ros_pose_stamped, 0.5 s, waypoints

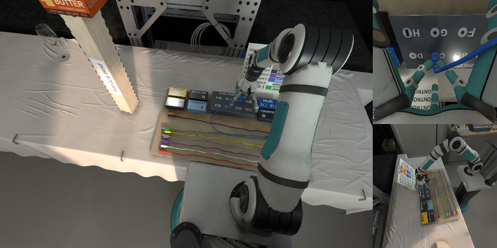R 631 -14 105, 0 0 -100, 81 59 0, 127, tips 0 -118 127, 111 -36 130, 8 6 147, -50 69 147, -9 -6 147. Base. Camera 2 198 870, 46 8 -88, 17 -99 0
pose: {position: {x: 0.6310, y: -0.0136, z: 0.1054}, orientation: {x: 0.454, y: 0.891, z: 0.000, w: 0.001}}
gripper: {position: 0.1269}
thumb: {thumb_x: 0.0000, thumb_y: -0.1182, thumb_z: 0.1270}
index: {index_x: 0.1105, index_y: -0.0362, index_z: 0.1299}
middle: {middle_x: 0.0084, middle_y: 0.0064, middle_z: 0.1469}
ring: {ring_x: -0.0502, ring_y: 0.0693, ring_z: 0.1467}
little: {little_x: -0.0086, little_y: -0.0055, little_z: 0.1469}
base: {forward: 0.0000, left: 0.0000, turn_left: 0.000}

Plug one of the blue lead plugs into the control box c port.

pose: {position: {x: 0.6291, y: -0.0133, z: 0.1009}, orientation: {x: 0.455, y: 0.891, z: -0.001, w: -0.001}}
gripper: {position: 0.1278}
thumb: {thumb_x: 0.0000, thumb_y: -0.1183, thumb_z: 0.1266}
index: {index_x: 0.1116, index_y: -0.0366, index_z: 0.1288}
middle: {middle_x: 0.0108, middle_y: 0.0132, middle_z: 0.1487}
ring: {ring_x: -0.0499, ring_y: 0.0690, ring_z: 0.1463}
little: {little_x: -0.0158, little_y: -0.0055, little_z: 0.1487}
base: {forward: 0.0001, left: -0.0001, turn_left: 0.000}
